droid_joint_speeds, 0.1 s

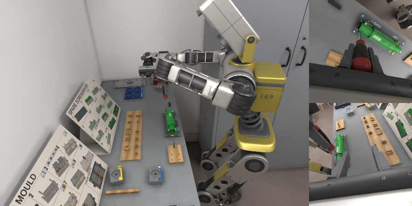R joints 72 33 -61 41 128 -99 -94, 544 -188 192, -21 86 -47, 97 24 0, 50. L joints 104 -12 -105 68 -70 79 113, 415 -130 176, 0 0 -100, -60 80 0, 29. Torso joints 393. Base. Camera 128 903 758, 28 -81 -52, -96 -29 -7

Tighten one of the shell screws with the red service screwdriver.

[0.00, 0.01, 0.00, 0.01, 0.00, 0.00, 0.00, 0.54, -0.11, 0.05, 0.15, 0.03, -0.20, 0.11, -2.08, 0.80, 0.000, 0.000, 0.000, 0.00]
